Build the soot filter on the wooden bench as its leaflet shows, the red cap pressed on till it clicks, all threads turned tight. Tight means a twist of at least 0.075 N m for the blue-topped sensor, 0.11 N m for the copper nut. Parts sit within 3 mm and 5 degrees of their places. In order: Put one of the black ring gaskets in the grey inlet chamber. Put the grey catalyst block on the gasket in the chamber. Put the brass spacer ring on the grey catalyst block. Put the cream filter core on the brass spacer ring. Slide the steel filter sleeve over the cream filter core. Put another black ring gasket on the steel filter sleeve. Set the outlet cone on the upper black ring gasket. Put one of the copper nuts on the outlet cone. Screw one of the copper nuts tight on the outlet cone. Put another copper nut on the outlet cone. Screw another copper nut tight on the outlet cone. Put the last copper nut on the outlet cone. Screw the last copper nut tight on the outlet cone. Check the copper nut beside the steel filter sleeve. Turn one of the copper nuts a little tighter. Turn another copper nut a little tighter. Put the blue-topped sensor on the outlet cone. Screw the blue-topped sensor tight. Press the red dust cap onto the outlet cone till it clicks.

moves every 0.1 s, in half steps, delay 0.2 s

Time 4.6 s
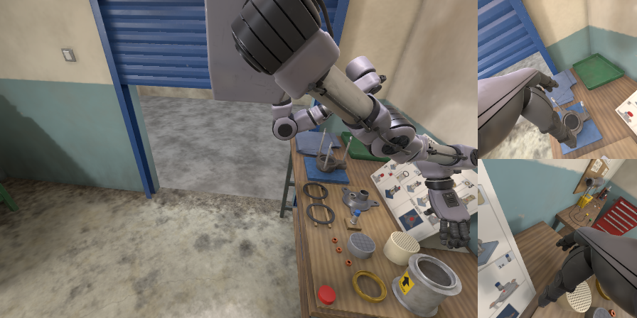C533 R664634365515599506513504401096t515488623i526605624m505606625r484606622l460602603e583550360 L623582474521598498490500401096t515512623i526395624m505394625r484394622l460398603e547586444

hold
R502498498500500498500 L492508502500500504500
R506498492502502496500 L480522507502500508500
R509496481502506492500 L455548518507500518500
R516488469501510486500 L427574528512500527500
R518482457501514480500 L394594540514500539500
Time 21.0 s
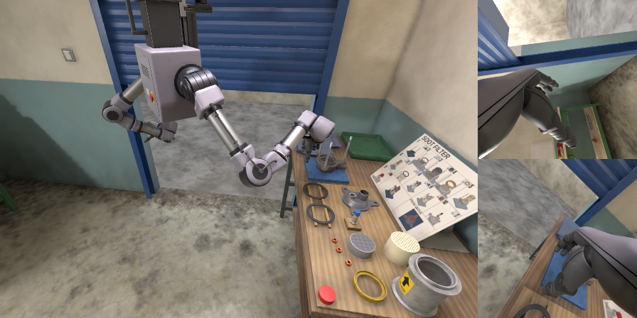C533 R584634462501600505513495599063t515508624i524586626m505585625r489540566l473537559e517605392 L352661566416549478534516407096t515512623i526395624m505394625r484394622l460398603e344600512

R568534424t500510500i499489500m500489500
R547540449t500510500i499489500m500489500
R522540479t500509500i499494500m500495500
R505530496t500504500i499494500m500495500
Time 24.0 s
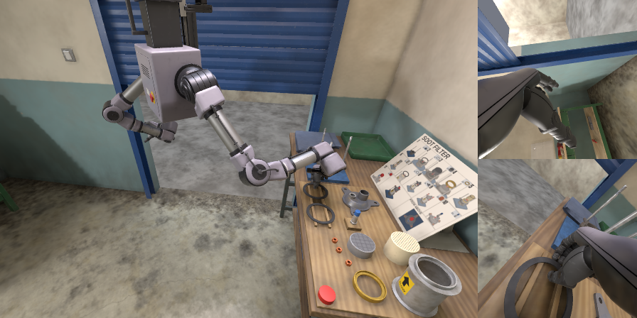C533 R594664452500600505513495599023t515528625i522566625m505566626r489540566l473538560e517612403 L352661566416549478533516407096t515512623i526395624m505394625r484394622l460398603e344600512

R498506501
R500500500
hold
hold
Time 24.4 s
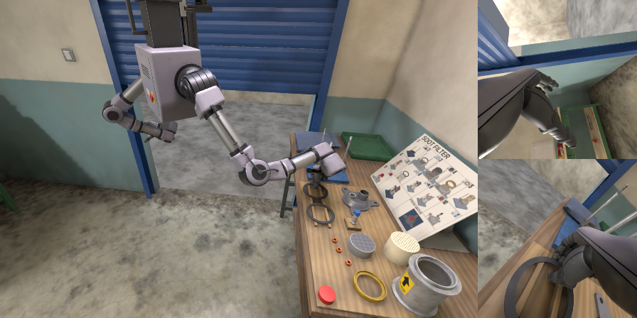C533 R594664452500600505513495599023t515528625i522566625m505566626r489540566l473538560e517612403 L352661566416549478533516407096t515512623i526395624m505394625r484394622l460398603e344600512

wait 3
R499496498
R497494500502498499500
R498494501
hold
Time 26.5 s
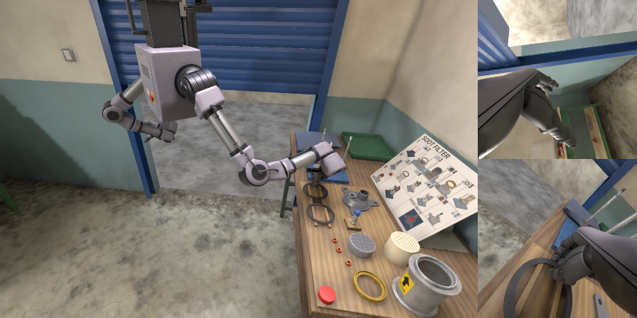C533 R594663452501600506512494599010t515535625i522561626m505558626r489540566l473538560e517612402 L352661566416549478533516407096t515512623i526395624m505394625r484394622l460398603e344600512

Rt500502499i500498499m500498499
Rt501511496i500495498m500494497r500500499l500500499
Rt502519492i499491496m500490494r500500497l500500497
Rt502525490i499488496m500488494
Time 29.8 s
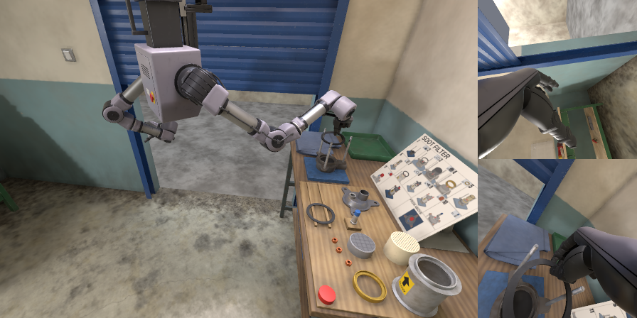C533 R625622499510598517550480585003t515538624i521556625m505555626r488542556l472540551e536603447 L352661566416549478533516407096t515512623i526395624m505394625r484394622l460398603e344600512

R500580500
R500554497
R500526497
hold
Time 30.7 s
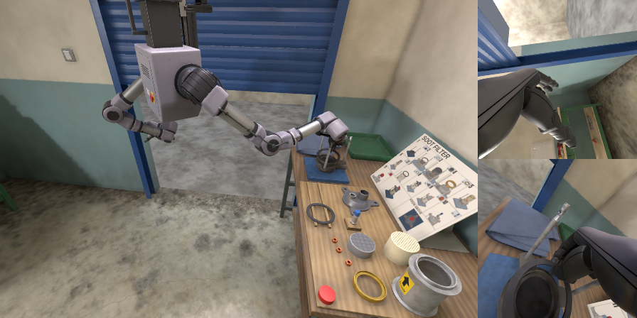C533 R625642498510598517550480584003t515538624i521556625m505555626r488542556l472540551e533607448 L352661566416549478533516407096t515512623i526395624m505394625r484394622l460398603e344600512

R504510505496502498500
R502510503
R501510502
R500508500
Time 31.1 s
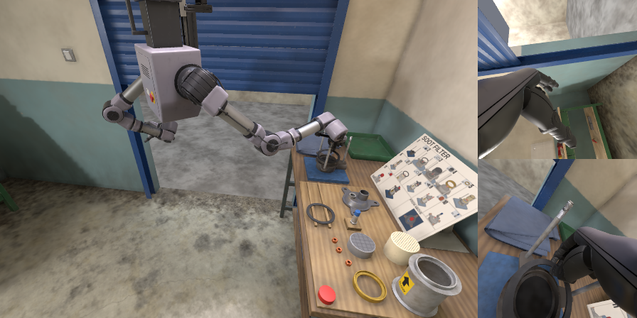C533 R626644499512598515550481584003t515538624i521556625m505555626r488542556l472540551e532607449 L352661566416549478533516407096t515512623i526395624m505394625r484394622l460398603e344600512

R500510500
R500510500
R500510500
R500510500
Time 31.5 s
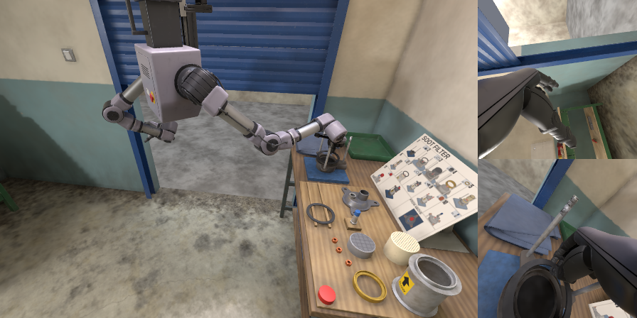C533 R626646499512598515550481584003t515538624i521556625m505555626r488542556l472540551e532607449 L352661566416549478533516407096t515512623i526395624m505394625r484394622l460398603e344600512

R500510500
R499512498
R497500500500500500500
hold
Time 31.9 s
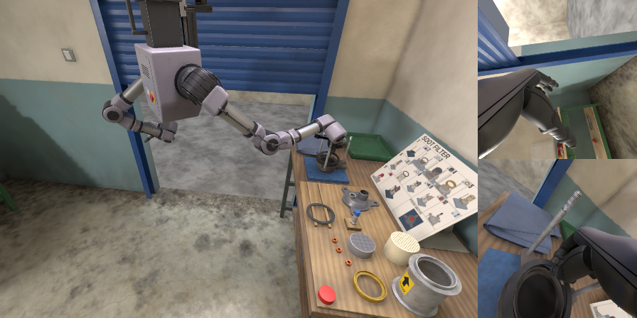C533 R626647499513598515550481584003t515537624i521556625m505554626r488542556l472540551e532607450 L352661566416549478533516407096t515512623i526395624m505394625r484394622l460398603e344600512

hold
hold
hold
hold
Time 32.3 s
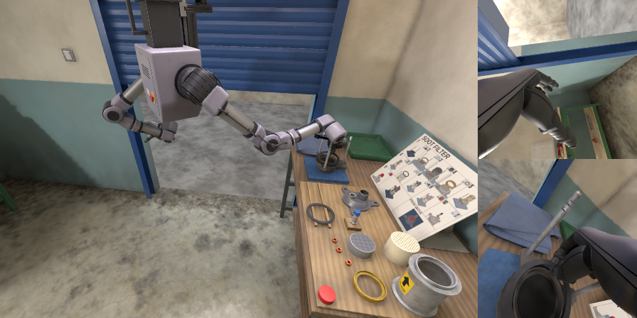C533 R626647499513598515550481584003t515537624i521556625m505554626r488542556l472540551e532607449 L352661566416549478533516407096t515512623i526395624m505394625r484394622l460398603e344600512

R497486500
R497474500
R502476499
hold
R500498500
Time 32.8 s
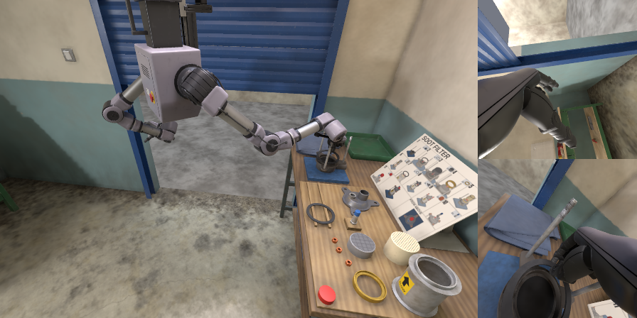C533 R626643499513598515550481584003t515537624i521556625m505554626r488542556l472540551e532607449 L352661566416549478533516407096t515512623i526395624m505394625r484394622l460398603e344600512

Rt503523491i499490497r500501500
hold
R501504502498500501500
R501508502497500502500
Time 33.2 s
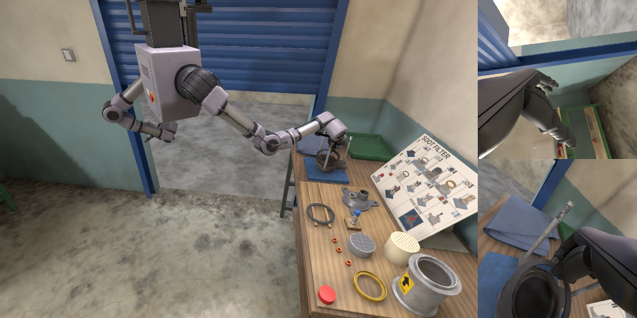C533 R626643499513598515550481584003t516537624i521556626m505554626r488543556l472540551e532607449 L352661566416549478533516407096t515512623i526395624m505394625r484394622l460398603e344600512

R501510502495500504500
R500508500
R500510500
R500512500
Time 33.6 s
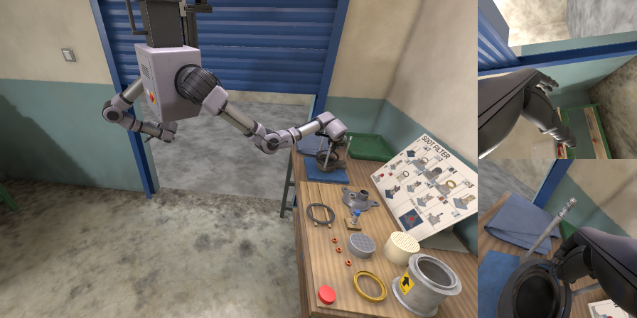C533 R626645499511599513551484585003t516537624i521556626m505554626r488543556l472540551e533606451 L352661566416549478533516407096t515512623i526395624m505394625r484394622l460398603e344600512

R500510500
R500508500
R500510500
R500512500
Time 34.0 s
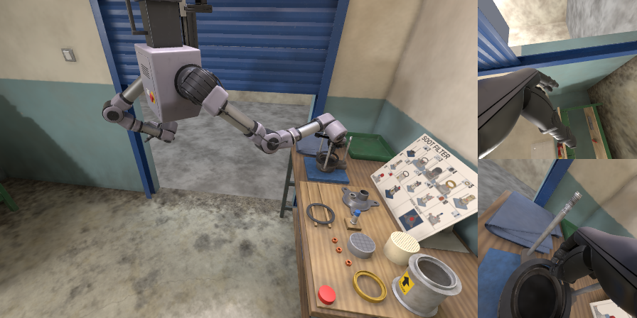C533 R626647499511599513551484585003t516537624i521556626m505554626r488543556l472540551e533606451 L352661566416549478533516407096t515512623i526395624m505394625r484394622l460398603e344600512

R500510500
R500500500
hold
hold
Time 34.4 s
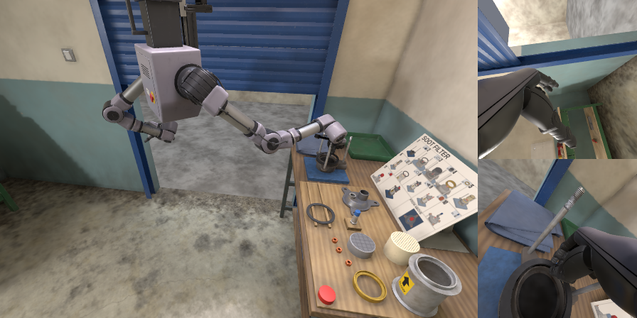C533 R626648499511599512551484585003t516537624i521556626m505554626r488543556l472540551e533606451 L352661566416549478533516407096t515512623i526395624m505394625r484394622l460398603e344600512

Rt501522491i499489495
hold
hold
Rt501517494i499492497m500492496
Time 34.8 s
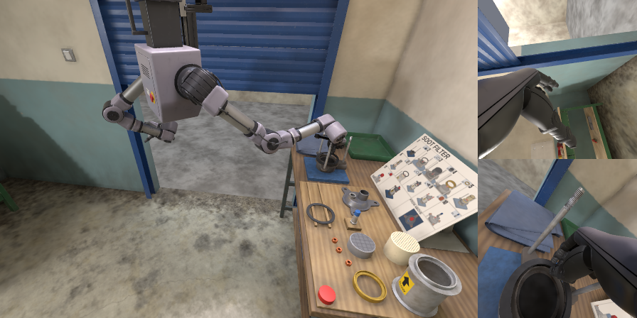C533 R626648499511599512551484585003t516537624i521556625m505554626r488543556l472540551e533606451 L352661566416549478533516407096t515512623i526395624m505394625r484394622l460398603e344600512

Rt500506498i500497499m500497498
Rt500499500i500501500m500501500
hold
Ri500501500
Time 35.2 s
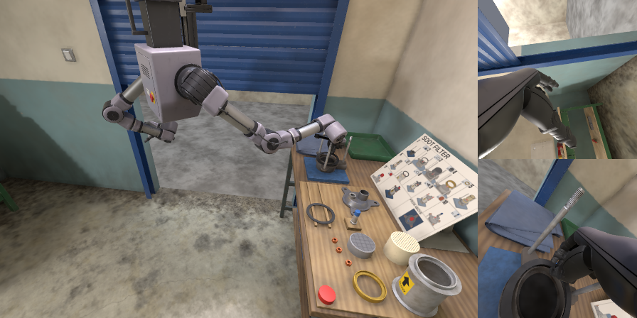C533 R626648499511599512551484585004t515536624i521556625m505555626r488543556l472540551e533606451 L352661566416549478533516407096t515512623i526395624m505394625r484394622l460398603e344600512

Rt500499500i500501500m500501500
Rt500497500i500503500m500503500
Rt500494500i501505500m500508499r500499503l500499502
Rt500494500r500498506l500498505
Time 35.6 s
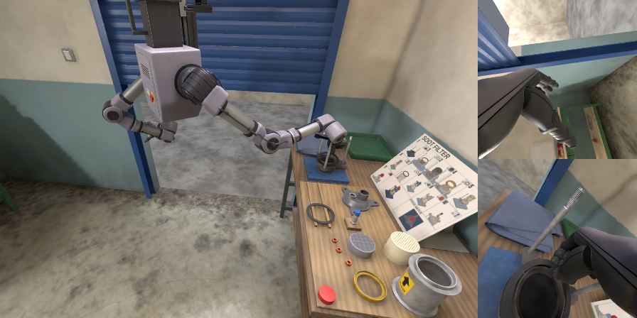C533 R626648499511599512551484585008t515535625i521558625m505556626r488543556l472540551e533606451 L352661566416549478533516407096t515512623i526395624m505394625r484394622l460398603e344600512

Rt500497500m500504500r500497507l501498506
Rt500501500r500498506
Rr500499504l500500503
Rl500500502
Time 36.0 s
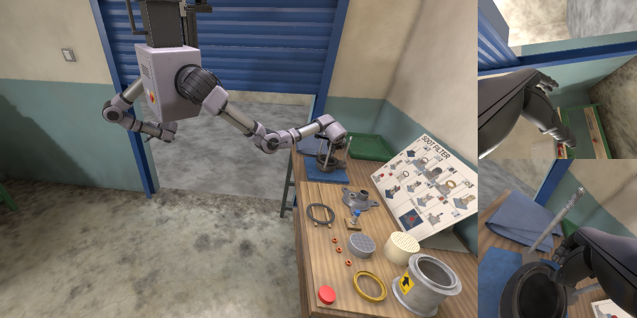C533 R626648499511599512551484585019t515529625i522563625m505563625r489540563l473538557e533606451 L352661566416549478533516407096t515512623i526395624m505394625r484394622l460398603e344600512

hold
Rr500500501
R500494500t500498500i500501500m500501500
R500468500t500495500i500505500m500505500
R500438500t500492500i501508500m500508500
R502410499t500490500i501510500m500510500
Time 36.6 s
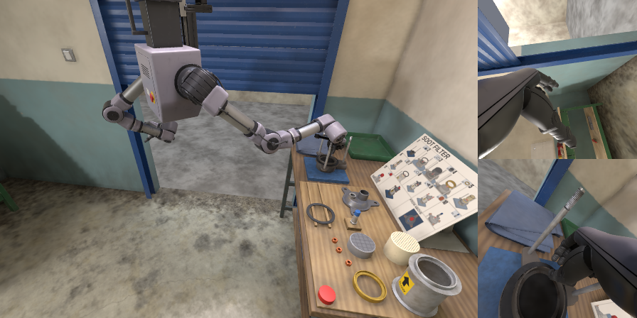C533 R626647499511599513551484585019t515530625i522564625m505564626r489540566l473538559e533606451 L352661566416549478533516407096t515512623i526395624m505394625r484394622l460398603e344600512

R502398499t500489500i501511500m500511500
R502392496t500489500i501511500m500511500
R501396492500500503500t500488500i501511500m500511500
R502406473502506503500t500488500i501511500m500511500
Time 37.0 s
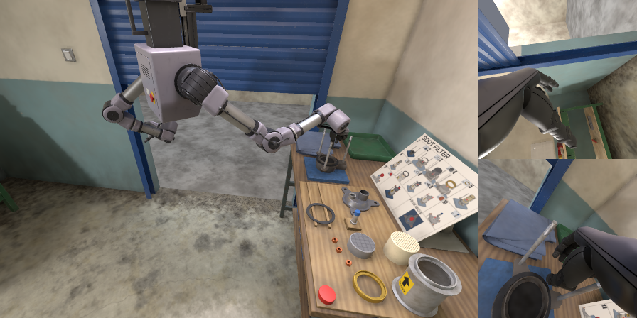C533 R626631499511599512551483585039t515520625i523574625m505574626r489540566l473538559e535604450 L352661566416549478533516407096t515512623i526395624m505394625r484394622l460398603e344600512

R505422454504518502500t500488500i501511500m500511500
R504446432508538504500t500489500i501511500m500511500
R504470419510556507500t500489500i501510500m500511500
R505490404514566509500t500490499i501507500m500510499
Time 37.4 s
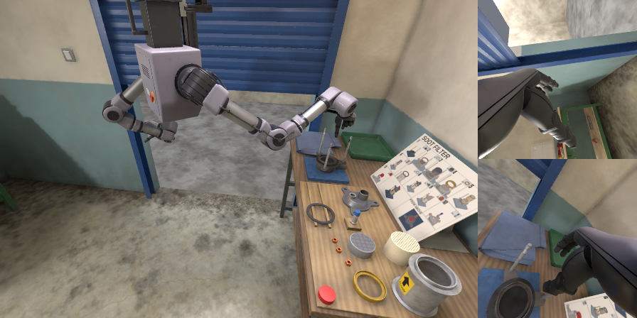C533 R627610492511598513558482579072t515504625i524590626m505590626r489540566l473538559e538601444 L352661566416549478533516407096t515512623i526395624m505394625r484394622l460398603e344600512

R506502392515568506500i501506500m500507500
R506508385515568506500m500503500
R504508386513568508500
R504508386513568508500t500499500
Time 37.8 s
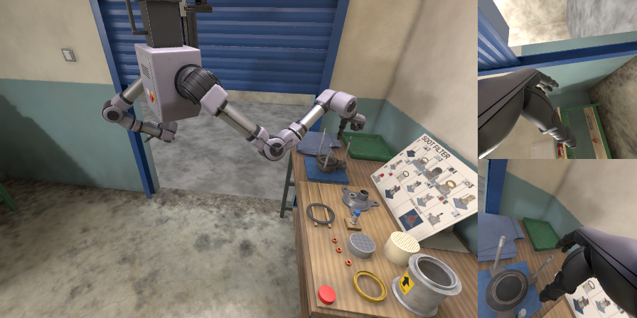C533 R628608475513598517585480548093t515493624i525600626m505601625r489540566l473538559e534605432 L352661566416549478533516407096t515512623i526395624m505394625r484394622l460398603e344600512

R503510385515568506500
R500514387515568506500
R496518388513570508500
R488524388512568503500
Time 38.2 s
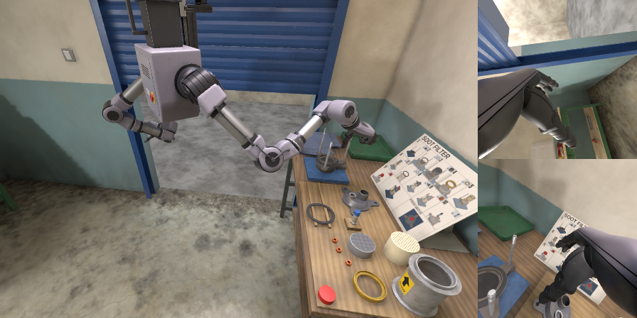C533 R629610452517597520598483501096t515491624i526602626m505602625r489540566l473538559e529607415 L352661566416549478533516407096t515512623i526395624m505394625r484394622l460398603e344600512

R479530386513568498500
R468538384512568493500
R462544386512570493500
R457548387513570490500
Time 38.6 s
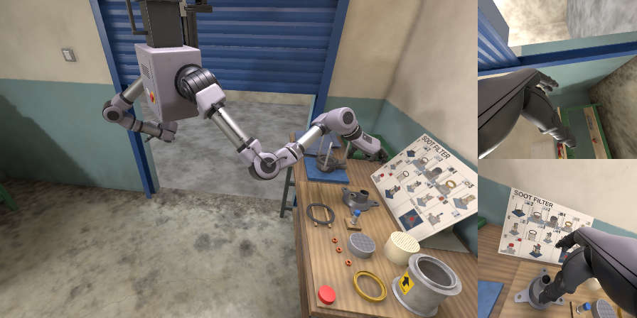C533 R627614428525595520588487454096t515491624i526602626m505602625r489540566l473538559e523605400 L352661566416549478533516407096t515512623i526395624m505394625r484394622l460398603e344600512

R455548391513568490500
R453552388513568490500
R453552388511570492500
R451552389511570492500
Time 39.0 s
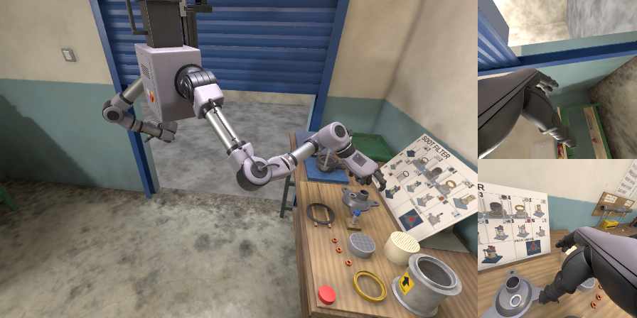C533 R620623405539591513554488417096t515491624i526602626m505602625r489540566l473538559e514600384 L352661566416549478533516407096t515512623i526395624m505394625r484394622l460398603e344600512

R454550392513568490500
R458552394513566490500
R464554402511562492500
R482556436508542497500
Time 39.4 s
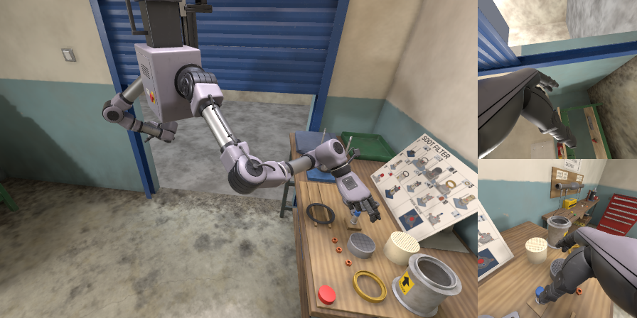C533 R609635379549587497503495400096t515491624i526602626m505602625r489540566l473538559e508593374 L352661566416549478533516407096t515512623i526395624m505394625r484394622l460398603e344600512

R502552473
R509536496
hold
hold
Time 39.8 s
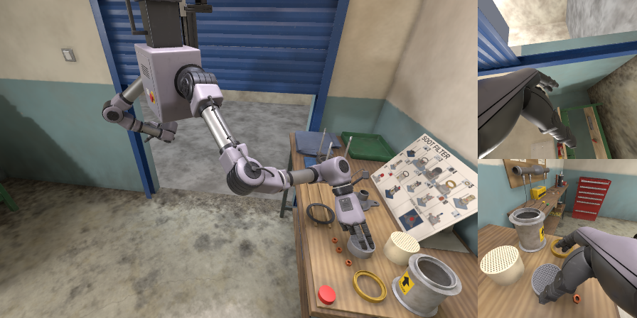C533 R606645367550586489478500402096t515491624i526602626m505602625r489540566l473538559e508598378 L352661566416549478533516407096t515512623i526395624m505394625r484394622l460398603e344600512

hold
hold
hold
R504522505499500498500
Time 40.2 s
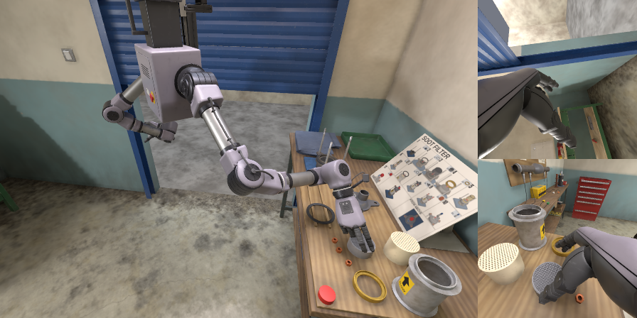C533 R607647367549586489479500402096t515491624i526602626m505602625r489540566l473538559e508600380 L352661566416549478533516407096t515512623i526395624m505394625r484394622l460398603e344600512

R507542512
R507550512
R510542507
R513536498
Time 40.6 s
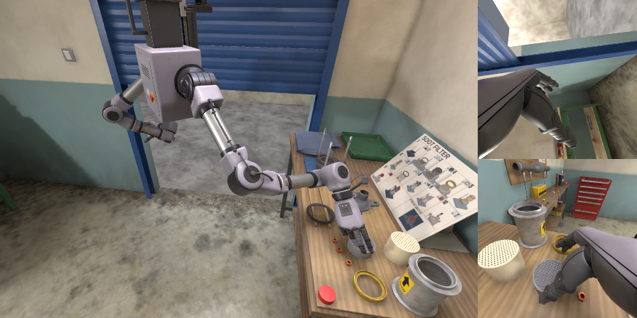C533 R608652369550586489479500402096t515491624i526602626m505602625r489540566l473538559e509606386 L352661566416549478533516407096t515512623i526395624m505394625r484394622l460398603e344600512

R513532498
R507520500
R502508499
R500500497
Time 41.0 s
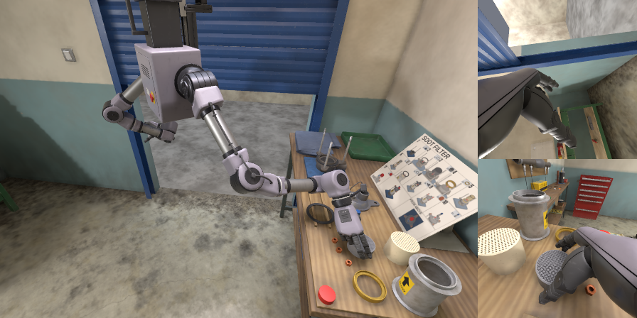C533 R610659368550586489479500402096t515491624i526602626m505602625r489540566l473538559e510609391 L352661566416549478533516407096t515512623i526395624m505394625r484394622l460398603e344600512

hold
hold
hold
Rt500505501i500498500m500497500
Rt500507501i500497500m500496500
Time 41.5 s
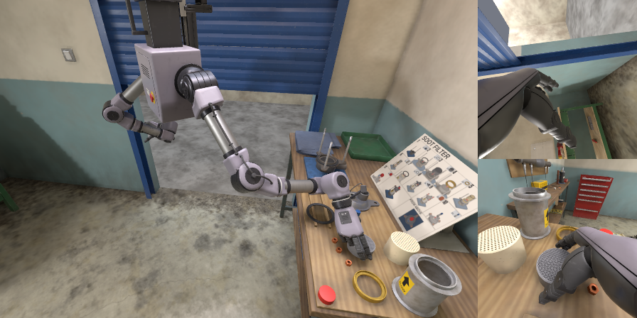C533 R610660368550586489479500402096t515491624i526602626m505602625r489540566l473538559e510610392 L352661566416549478533516407096t515512623i526395624m505394625r484394622l460398603e344600512

Ri500497500m500495500
Rt500504500i500496500m500495500
Rt500502500m500495500
Rt500503500i500497500m500495500
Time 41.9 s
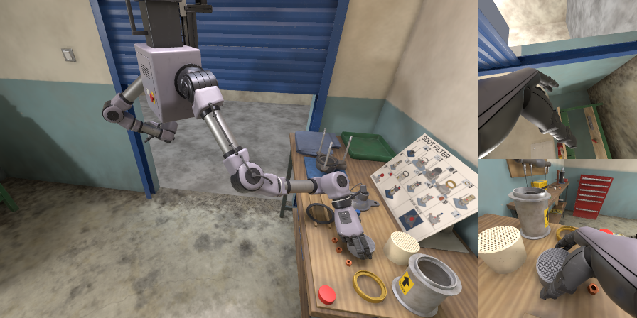C533 R610660368550586489479500402085t515498625i525598626m505598625r489540566l473538559e510610392 L352661566416549478533516407096t515512623i526395624m505394625r484394622l460398603e344600512

Ri500497500m500495500
Rt500503500m500501500
Ri500497500
Rt500498500i500497500
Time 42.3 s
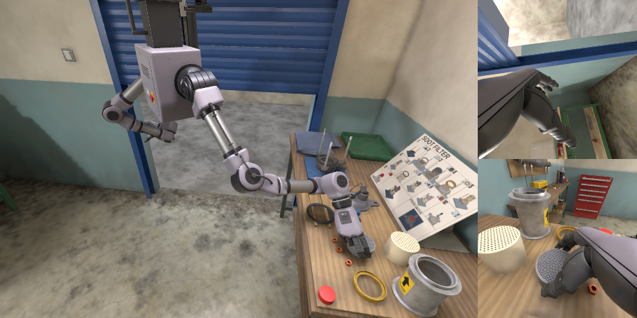C533 R610660368550586489479500402077t515501625i525593626m505594625r489540566l473538559e510610392 L352661566416549478533516407096t515512623i526395624m505394625r484394622l460398603e344600512

hold
Rt500506500i500499500m500496500r500500499
Rt500516500i500495500m500492499r500500497l500500498
Rt501523499i499491500m500489499
Ri499490501r500500497l500500497
Rt501521499i499488500m500488499r500500497
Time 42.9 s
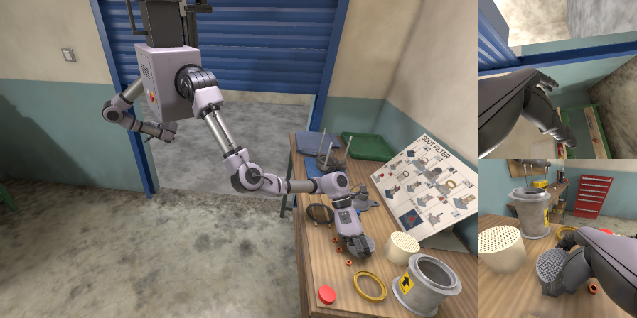C533 R610660368550586489479500402073t515504625i525591626m505593625r489540564l473538558e510610392 L352661566416549478533516407096t515512623i526395624m505394625r484394622l460398603e344600512

Ri499487500m500487499l500500498
Rr500500497l500500498
Ri499489500m500488499l500500498
Rt502522499r500501497l500501498
hold
R500482500r500501498l500501498
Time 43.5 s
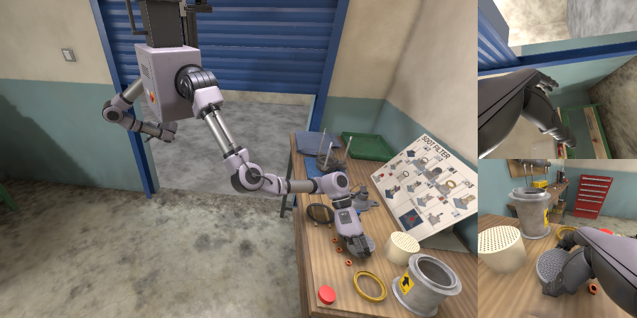C533 R610660368550586489479500402072t515504625i524590626m505592625r489540559l473538554e510610392 L352661566416549478533516407096t515512623i526395624m505394625r484394622l460398603e344600512

R500450500
R502418499
R500400500r500501499l500501499
R501394514
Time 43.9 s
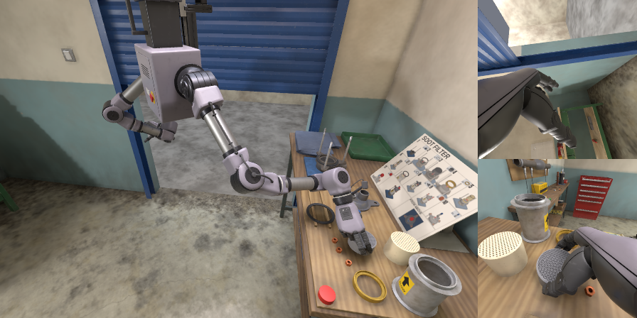C533 R610651368550586489479500402072t515504625i524590626m505592625r488541557l473539552e510606387 L352661566416549478533516407096t515512623i526395624m505394625r484394622l460398603e344600512

R503398538500496500500
R506412571502492499500
R509432601501486502500
R510448626501484502500
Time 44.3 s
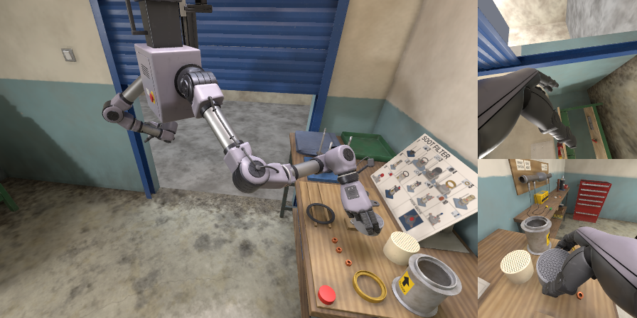C533 R611630375551585490481500402072t515504625i524590626m505592625r488542556l472540551e513597380 L352661566416549478533516407096t515512623i526395624m505394625r484394622l460398603e344600512

R511458634500482500500
R511460637500482500500
R512460632500484500500
R512460632500484500500
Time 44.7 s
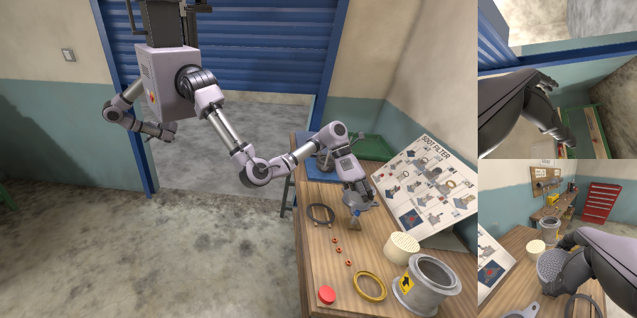C533 R613621402551586496493500400072t515504625i524590626m505592625r488542556l472540551e519610401 L352661566416549478533516407096t515512623i526395624m505394625r484394622l460398603e344600512

R511460634500484500500
R511460634500484500500
R510462630500484497500
R512460632500482497500
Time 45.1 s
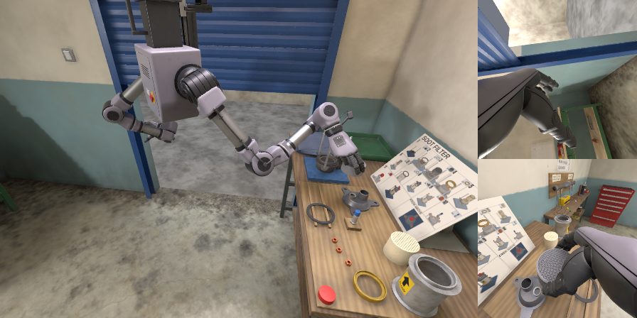C533 R614614426551586501503500400072t515504625i524590625m505592625r488542556l472540551e523615423 L352661566416549478533516407096t515512623i526395624m505394625r484394622l460398603e344600512

R510462630500484500500
R510460630500484500500
R511460634500482500500
R510472630500482500500
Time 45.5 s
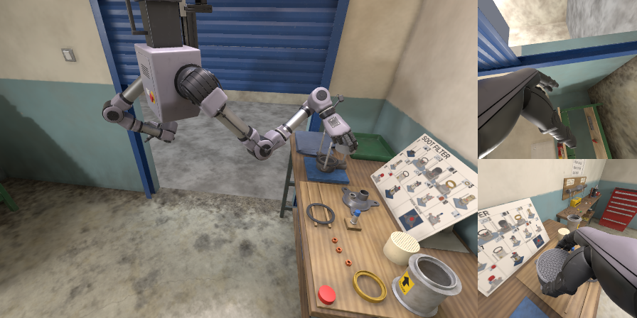C533 R616605454551586507515499401072t515504625i524590625m505592625r488542556l472540551e526613450 L352661566416549478533516407096t515512623i526395624m505394625r484394622l460398603e344600512

R511492624502480499500
R510524606502484499500
R507560575
R503588540
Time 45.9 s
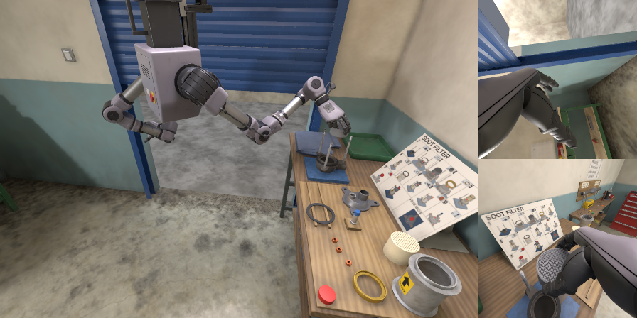C533 R618601481550586514528499404072t515504625i524590625m505592625r488542556l472540551e525606471 L352661566416549478533516407096t515512623i526395624m505394625r484394622l460398603e344600512

R500602517
R500604503
R499606498
R500600497
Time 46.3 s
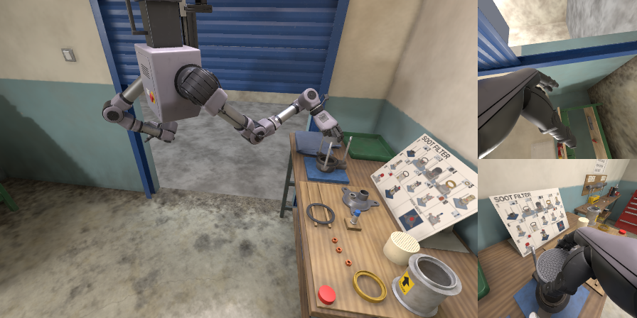C533 R619619489549586515529499404072t515504625i524590625m505592625r488542556l472540551e519608475 L352661566416549478533516407096t515512623i526395624m505394625r484394622l460398603e344600512

R500584500500498500500
R500556500
R500524500
Rt503522499r500501500
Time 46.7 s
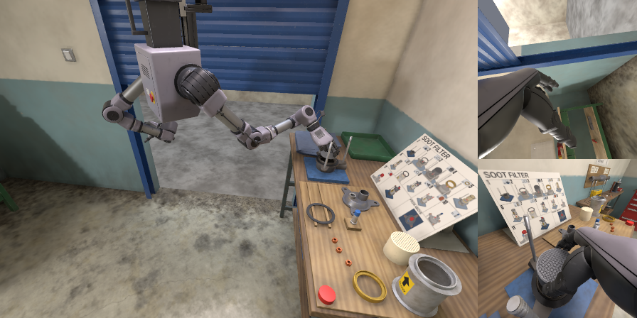C533 R619639489549586515530499405072t515504625i524590625m505592625r488542556l472540551e515613472 L352661566416549478533516407096t515512623i526395624m505394625r484394622l460398603e344600512

hold
hold
R502500499
R503504500
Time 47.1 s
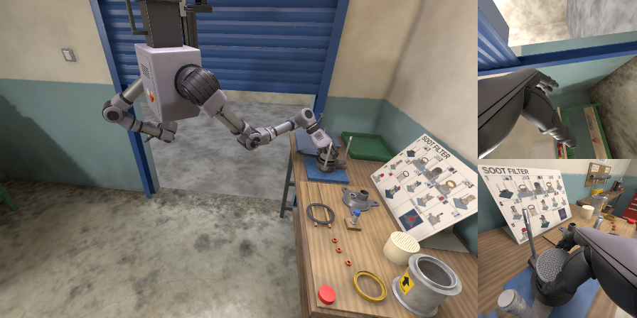C533 R619640489549586515530500405072t516504625i524590625m505592625r488543556l472540551e515614472 L352661566416549478533516407096t515512623i526395624m505394625r484394622l460398603e344600512

R503508500498500501500
R502510503
R501510502498502501500
R501508502
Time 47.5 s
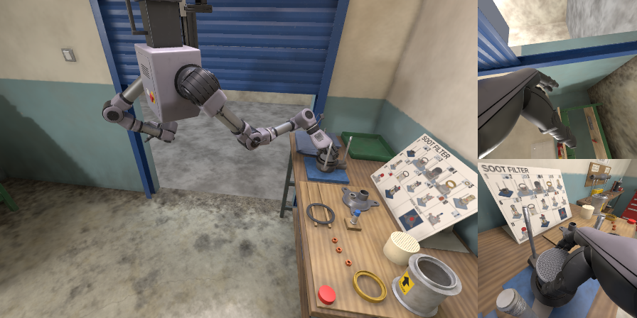C533 R619642489549586514530499405072t516504625i524590625m505592625r488543556l472540551e515613472 L352661566416549478533516407096t515512623i526395624m505394625r484394622l460398603e344600512

R500508500
R500510500
R500510500
R500510500
